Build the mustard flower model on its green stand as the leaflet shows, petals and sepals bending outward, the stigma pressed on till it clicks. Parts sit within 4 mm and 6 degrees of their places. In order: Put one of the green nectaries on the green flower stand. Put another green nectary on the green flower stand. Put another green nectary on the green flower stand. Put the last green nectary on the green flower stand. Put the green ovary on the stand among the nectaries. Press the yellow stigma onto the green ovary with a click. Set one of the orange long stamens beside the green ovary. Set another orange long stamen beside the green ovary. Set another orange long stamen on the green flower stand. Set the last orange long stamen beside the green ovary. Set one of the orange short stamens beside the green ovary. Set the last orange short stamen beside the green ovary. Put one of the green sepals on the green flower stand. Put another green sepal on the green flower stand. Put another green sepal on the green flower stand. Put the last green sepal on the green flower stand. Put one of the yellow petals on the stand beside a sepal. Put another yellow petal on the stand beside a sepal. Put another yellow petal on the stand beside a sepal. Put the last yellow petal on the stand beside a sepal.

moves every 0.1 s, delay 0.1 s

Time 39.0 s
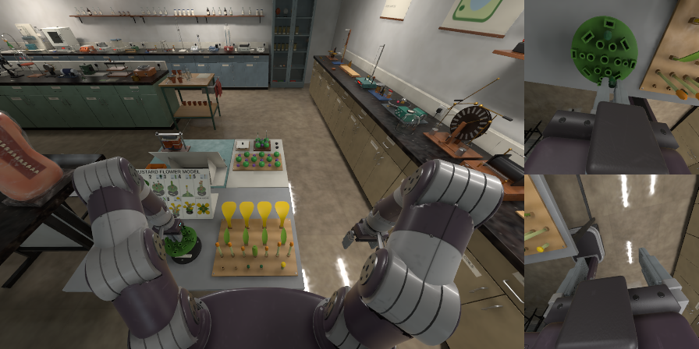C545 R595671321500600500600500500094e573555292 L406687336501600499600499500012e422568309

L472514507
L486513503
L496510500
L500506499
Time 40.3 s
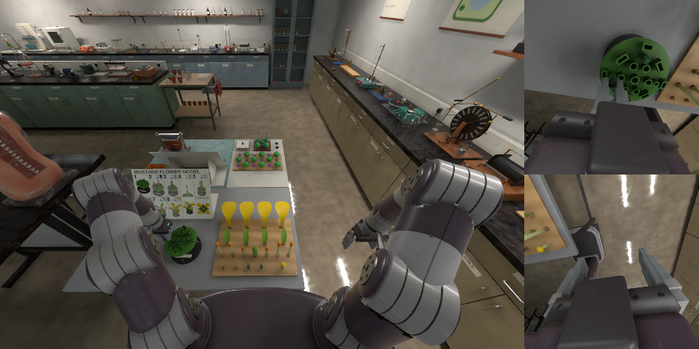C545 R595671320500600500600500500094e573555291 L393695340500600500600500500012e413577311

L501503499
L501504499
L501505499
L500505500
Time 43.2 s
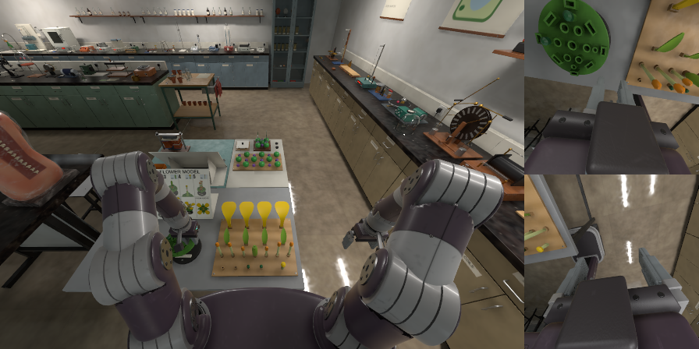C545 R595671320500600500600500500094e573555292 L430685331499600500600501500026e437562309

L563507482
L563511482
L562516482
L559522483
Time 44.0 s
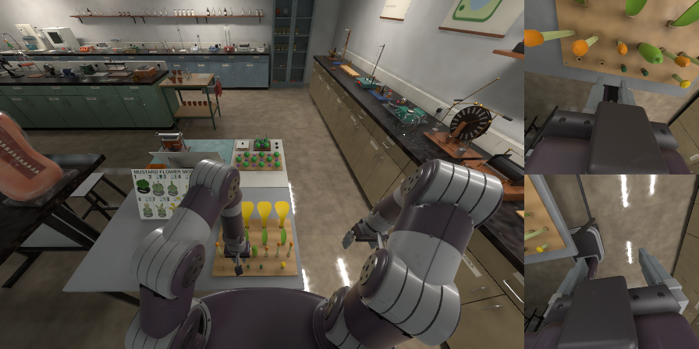C545 R595671321500600500600500500094e572555292 L479701317498600499600502500029e478574313

L509531498
L501521499
L499513499
hold
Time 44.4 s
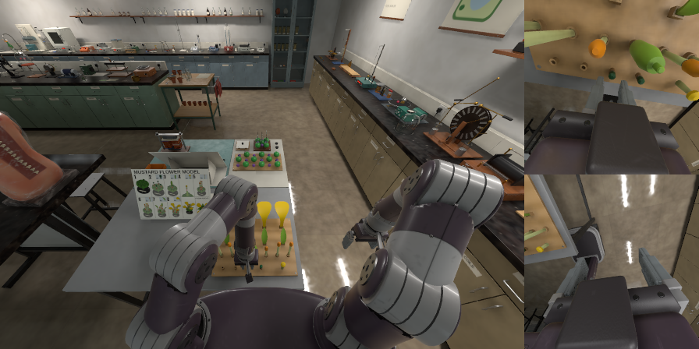C545 R595671320500600500600500500094e572555291 L485714316499600499600501500029e485587316

L500501499
hold
hold
hold
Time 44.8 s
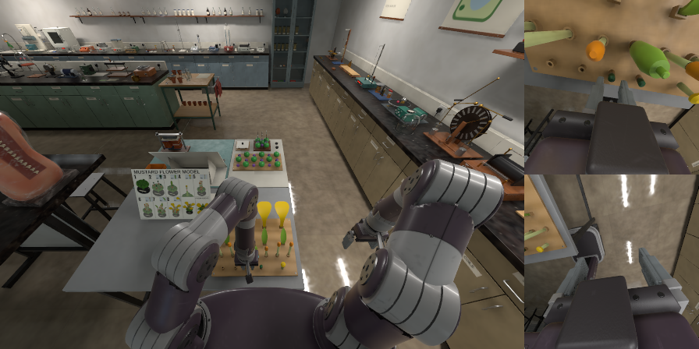C545 R595671320500600500600500500094e572555292 L485716316499600500600501500029e485589316

hold
hold
L499507499
L499514499
L498513499500500499500
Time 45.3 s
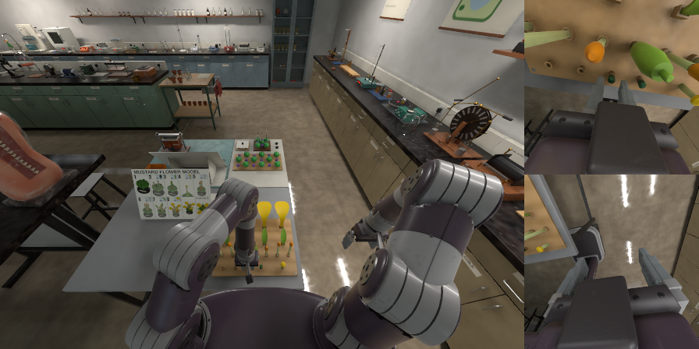C545 R595671321500600500600500500094e572555292 L485718316499600500600501500029e485590316

L499507499
hold
L499500499
hold
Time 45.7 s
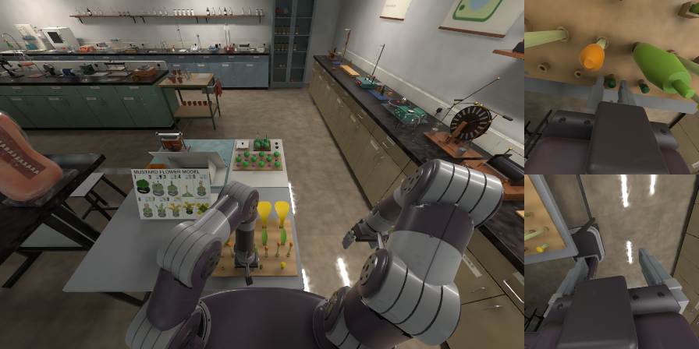C545 R595671320500600500600500500094e572555291 L485721315500600500600500500029e485594318

L499500499500500500481
hold
hold
hold
hold
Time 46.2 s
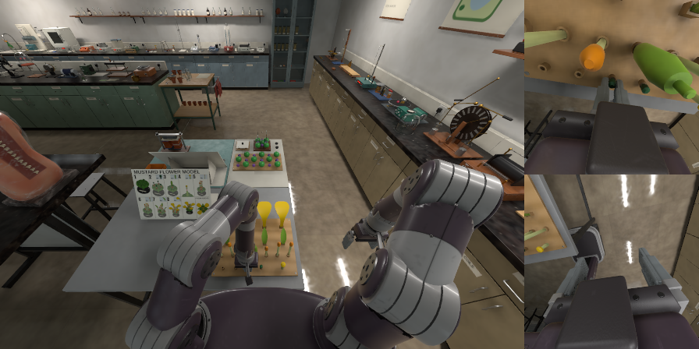C545 R595671320500600500600500500094e572555291 L485721315500600500600500500013e485594318

hold
L499497499500500500490
L499494500
L500490500
L499485499
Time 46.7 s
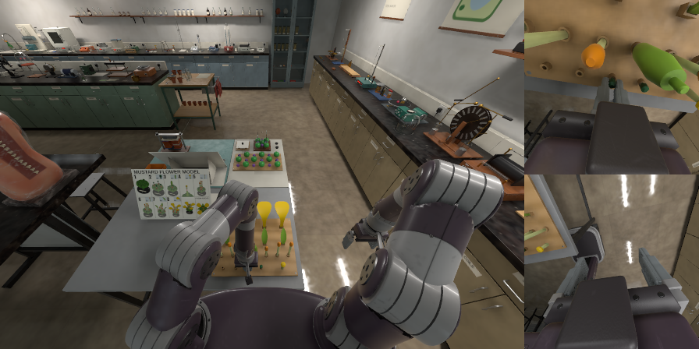C545 R595671320500600500600500500094e572555291 L485719316500600499600500500012e485592317

L498473499
L496460500
Re500500499 L489449502e483450488
Re500500499 L480443505e474446487
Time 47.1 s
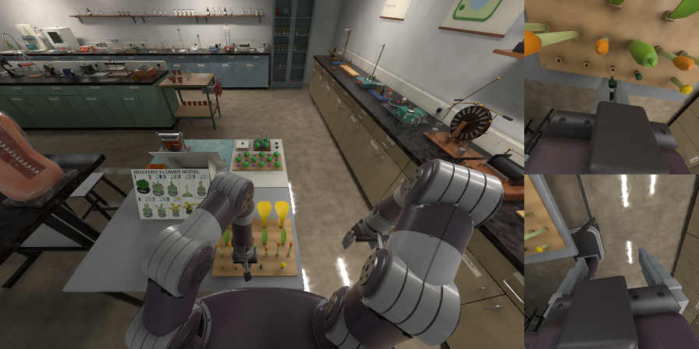C545 R595671320500600500600500500094e572555291 L484706316500600500600500500012e482582314

L468447510
L457457514
L447468518
L441478521
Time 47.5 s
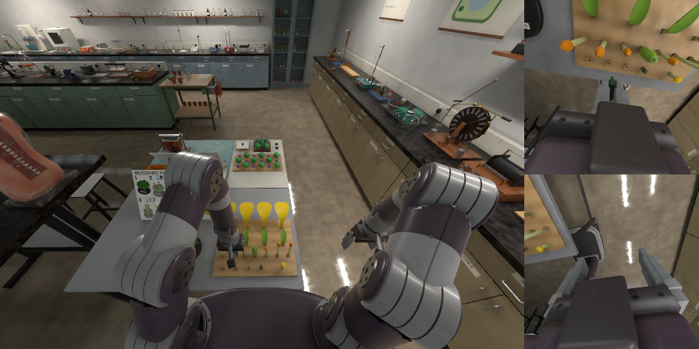C545 R595672321500600500600500500094e572556292 L466686323501600500600499500012e462560308

L437489521
L435497521
L435504520
L436509520
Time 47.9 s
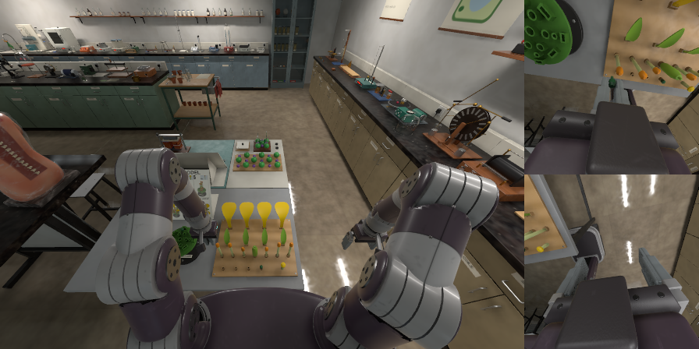C545 R595672321500600500600500500094e573556291 L440684332502600499600498500012e443560309

L440514519
L445518516
L459520512
L474519507
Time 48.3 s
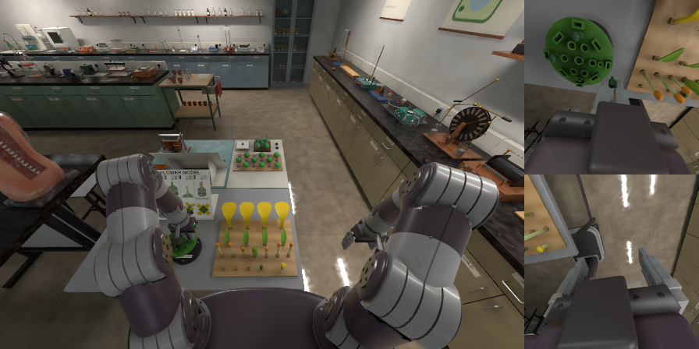C545 R595672320500600500600500500094e573556291 L420690339502600499600498500012e431567312

L488515503
L497511500
L500506499
hold
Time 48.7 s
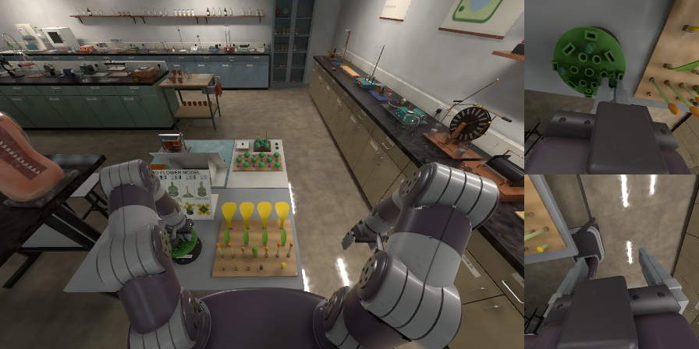C545 R595672320500600500600500500094e573556291 L416696340500600499600500500012e426574315

hold
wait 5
L500500498
L500502498
L500504498
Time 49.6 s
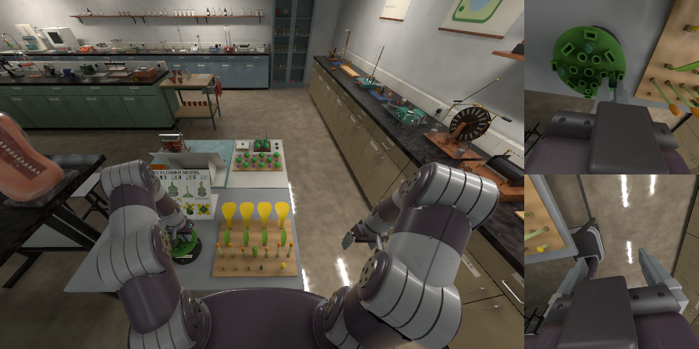C545 R595672320500600500600500500094e573556291 L416696340500600499600500500012e426574316

L500504499
L500504499
L500505499
L500505499
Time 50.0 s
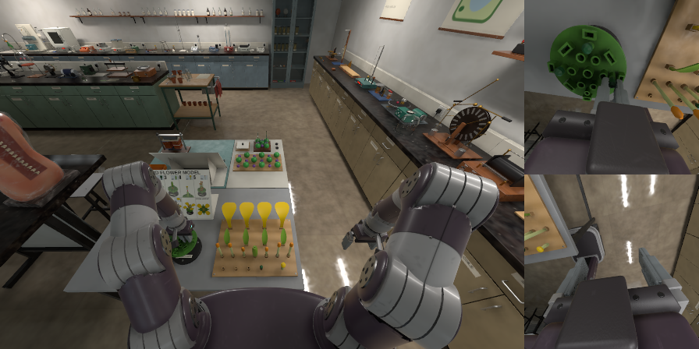C545 R595672320500600500600500500094e573556291 L416699340500600499600500500012e426576316

L500505499
L500504499
L500503499
hold
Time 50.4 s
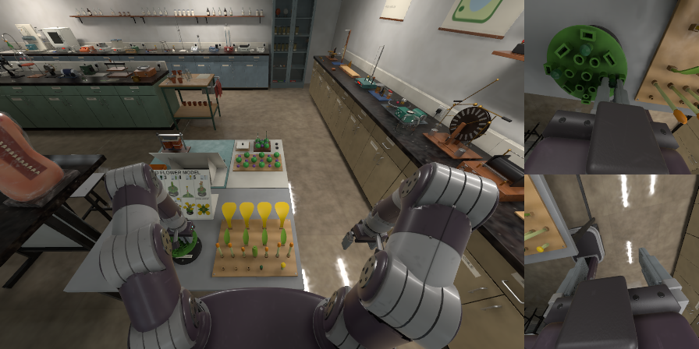C545 R595672320500600500600500500094e573556291 L416701340500600499600500500012e425578317

hold
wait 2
L500500499500500500511
hold
hold
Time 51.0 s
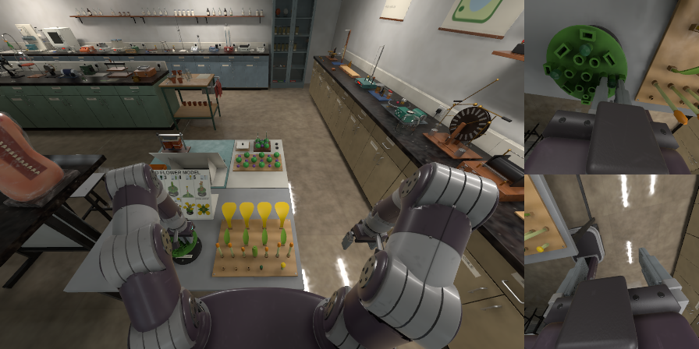C545 R595672320500600500600500500094e573556291 L416701340500600499600500500024e425578318

hold
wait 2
L500490499
L502480499
L511475496
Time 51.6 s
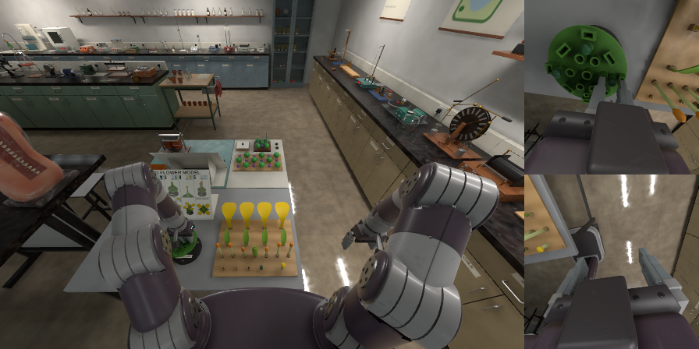C545 R595672320500600500600500500094e573556291 L416698340500600500600500500023e426577317

L522476493
L538480489
L551483486
L557488484
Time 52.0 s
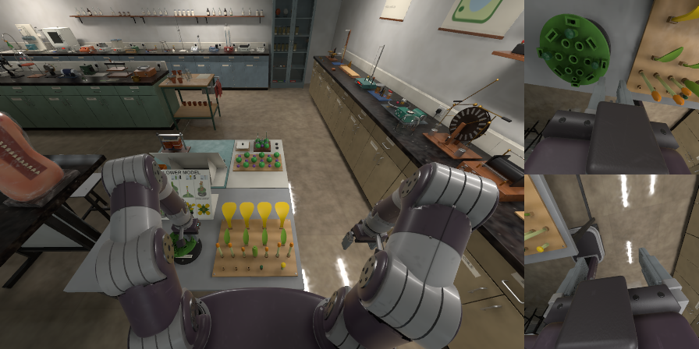C545 R595672320500600500600500500094e573556291 L428689337500600500600500500023e433568313

L559493483500500499503
L560498482
L560501482499500499506
L559504482
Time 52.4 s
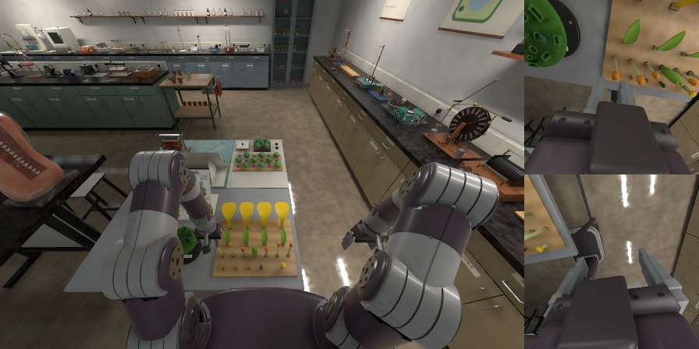C545 R595672321500600500600500500094e572556291 L453687330499600500600501500029e450562311

L559508482500500499500
L558513482
L558517482
L555524482
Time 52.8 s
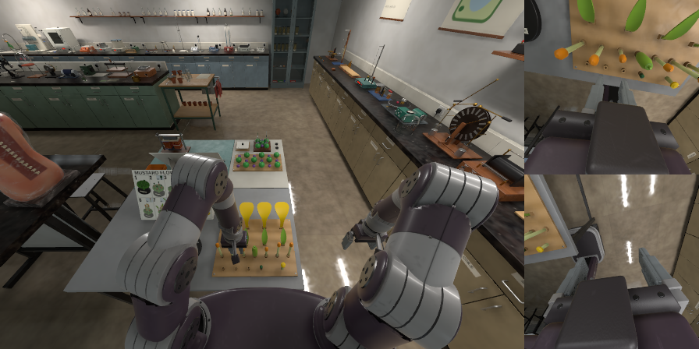C545 R595672321500600500600500500094e572556291 L477691323499600500600501500029e470565310

L550531484
L541537487
L530541491
Re500500499 L516537495e524536507
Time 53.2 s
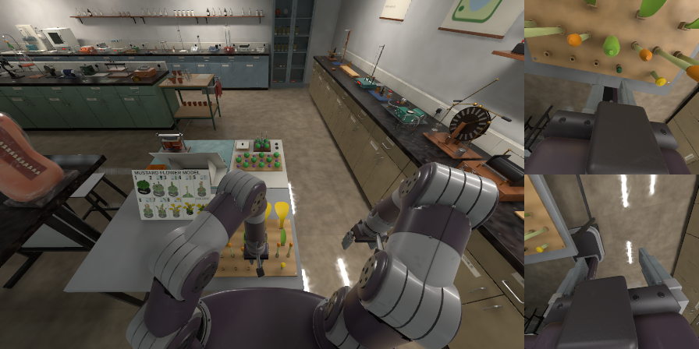C545 R595672321500600500600500500094e572556291 L496706317499600499600501500029e489576310

L506529498
L501519500
L500511500
hold
